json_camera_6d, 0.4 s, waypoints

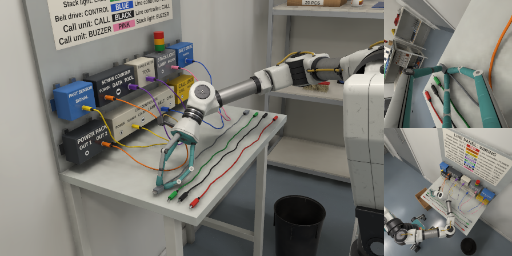R -79 158 1057, -37 87 -33, 36 46 81, 14, tips 0 -24 200, 8 0 197, -8 1 197. Base. Camera 584, -4 -91 -41
{"arm": {"position": [-0.079, 0.158, 1.057], "rotation": [-0.854, -0.181, 0.487, 0.363, 0.464, 0.808], "gripper": 0.014, "thumb": [0.000, -0.024, 0.200], "index": [0.008, 0.000, 0.197], "middle": [-0.008, 0.001, 0.197]}, "base": [0.000, 0.000, 0.000]}

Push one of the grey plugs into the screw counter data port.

{"arm": {"position": [-0.079, 0.157, 1.056], "rotation": [-0.854, -0.182, 0.487, 0.362, 0.464, 0.809], "gripper": 0.011, "thumb": [0.000, -0.025, 0.200], "index": [-0.005, 0.000, 0.192], "middle": [0.005, -0.001, 0.192]}, "base": [0.000, 0.000, 0.000]}
